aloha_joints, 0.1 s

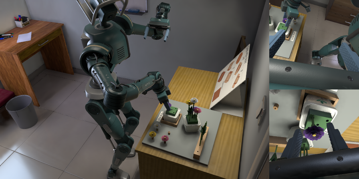R joints 97 60 -113 129 63 -64 61, 410 -206 142, 34 9 -94, -27 96 0, 50. L joints 56 36 -21 127 -65 88 -15, 306 66 408, -16 -83 -54, -98 18 1, 110. Torso joints 452. Base. Camera 480 -1176 1026, -20 76 -62, 98 20 -6
[0.979, 0.634, -0.364, 2.208, -1.137, 1.541, -0.254, 1.00, 1.685, 1.051, -1.968, 2.258, 1.096, -1.110, 1.057, 0.45, 0.452, 0.000, 0.000, 0.000]

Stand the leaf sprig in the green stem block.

[0.979, 0.634, -0.364, 2.209, -1.137, 1.541, -0.254, 1.00, 1.691, 1.054, -1.964, 2.261, 1.106, -1.115, 1.054, 0.45, 0.452, 0.000, 0.000, 0.000]
